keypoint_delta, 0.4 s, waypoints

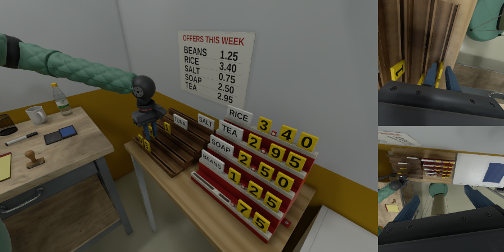R 210 -204 404, 0 100 0, 86 0 -51, 110. L -171 408 588, 0 100 0, -75 0 -66, 22. Camera 474, -1 53 85, 100 3 0

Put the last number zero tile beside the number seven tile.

R499500501 L426526569501500501501500501
